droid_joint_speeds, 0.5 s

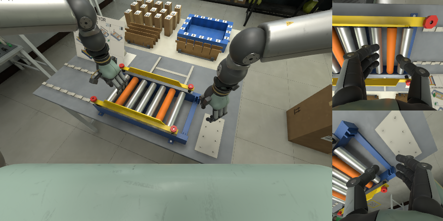R joints 117 40 -120 132 -68 7 -35, 401 -182 185, 1 0 -100, -85 -53 -1, 39, tips 0 -29 145, 23 27 147, 0 28 147, -23 27 146. L joints 112 40 -119 101 -74 14 34, 534 242 192, -2 1 -100, 43 90 0, 39, tips 0 29 145, 23 -27 147, 0 -28 147, -23 -28 147. Torso joints 748. Base. Head 0 60. Camera 122 0 678, 50 0 -87, 0 -100 0

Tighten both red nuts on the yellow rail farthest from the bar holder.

[0.00, -0.41, 0.10, 0.04, 0.12, 0.05, -1.32, 0.69, 0.000, 0.000, 0.000, 0.000, 0.000, 0.000, 0.000, 0.000, 0.000, 0.000, 0.000, 0.000, 0.04, 0.31, -0.03, 0.06, -0.05, -0.05, 1.45, 0.69, 0.000, 0.000, 0.000, 0.000, 0.000, 0.000, 0.000, 0.000, 0.000, 0.000, 0.000, 0.000, -0.001, 0.000, 0.000, 0.000, 0.00, 0.00]
